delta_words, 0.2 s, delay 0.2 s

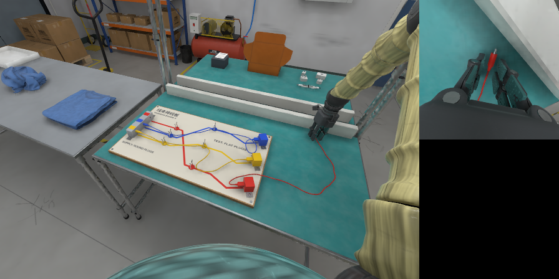R 550 660 685, 0 100 1, 100 0 7, 26. Camera 660, 0 71 70, 100 0 0

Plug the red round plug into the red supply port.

R right 1 tipaway 0 close 26
